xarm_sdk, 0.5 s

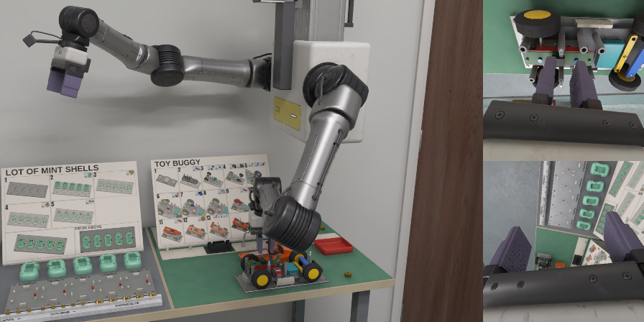R 704 20 1334, 29 11 -95, 34 -94 0, 94. L 177 99 883, 0 0 -100, -99 16 0, 22. Base. Camera 659 1393 1496, -29 -92 -25, -96 29 2
right.set_servo_cartesian([703.6, 20.5, 1333.7, -179.9, -18.0, 20.1])
right.set_gripper_position(850)
left.set_servo_cartesian([177.0, 99.4, 882.6, 179.9, 0.1, -99.2])
left.set_gripper_position(197)
base.move(0.0, 0.0, 0.0)

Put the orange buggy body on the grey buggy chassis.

right.set_servo_cartesian([703.4, 20.1, 1333.6, -179.9, -18.0, 20.1])
left.set_servo_cartesian([134.3, 26.2, 870.8, 180.1, 0.2, -142.1])
base.move(-0.3, 0.1, 0.0)
